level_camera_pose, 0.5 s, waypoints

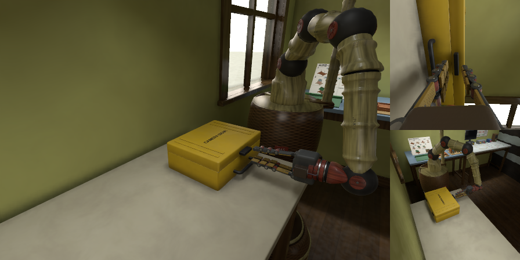R 218 365 643, -77 7 64, -6 -100 4, 29. Base. Camera 454, -1 38 92, 100 2 0
R554591411423507564494400504029 B500500500

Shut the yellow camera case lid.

R560569406432546557465411529091
